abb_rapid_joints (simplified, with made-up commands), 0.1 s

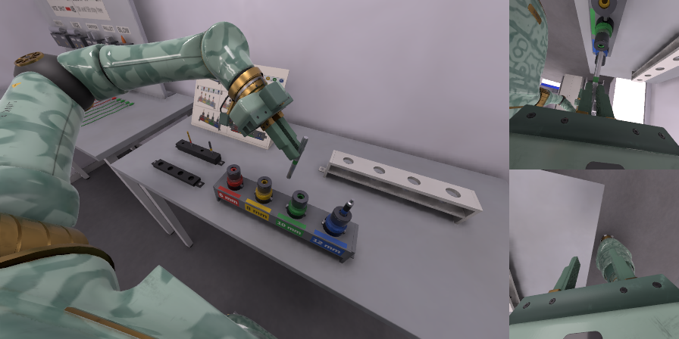R joints 115 94 -81 131 -128 140 53, 314 -403 1053, 0 0 -100, -92 -40 0, 55. L joints 114 56 -91 116 -60 68 -68, 412 91 1112, -14 -77 -62, 98 -18 0, 9. Torso joints 276. Base. Head 28 46. Camera 162 38 1312, 61 33 -72, 48 -88 0
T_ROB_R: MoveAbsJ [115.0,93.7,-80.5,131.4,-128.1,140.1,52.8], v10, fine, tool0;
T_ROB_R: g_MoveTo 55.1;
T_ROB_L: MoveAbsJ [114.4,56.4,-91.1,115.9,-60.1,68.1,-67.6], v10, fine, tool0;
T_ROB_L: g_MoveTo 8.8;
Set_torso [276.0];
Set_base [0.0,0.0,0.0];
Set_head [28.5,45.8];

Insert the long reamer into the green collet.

T_ROB_R: MoveAbsJ [115.0,93.8,-80.5,131.4,-128.0,140.1,52.8], v10, fine, tool0;
T_ROB_L: MoveAbsJ [107.2,55.9,-89.6,118.3,-56.7,57.9,-67.5], v300, fine, tool0;
T_ROB_L: g_MoveTo 0.2;
Set_head [28.3,45.8];
